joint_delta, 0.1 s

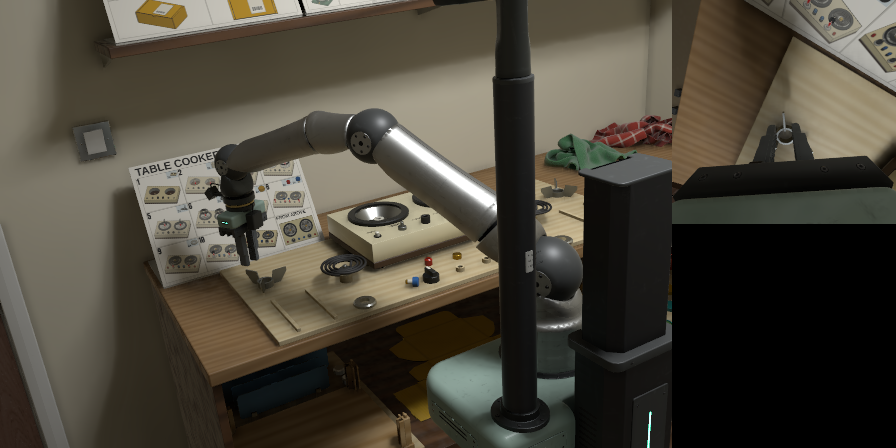R joints -31 49 0 59 0 72 0, 613 341 76, 0 0 -100, 51 -86 0, 22. Torso joints 461. Base. Camera -784 740 690, 85 -38 -36, -44 -89 -11

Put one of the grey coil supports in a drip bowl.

R501503500511500486499500 B500500500
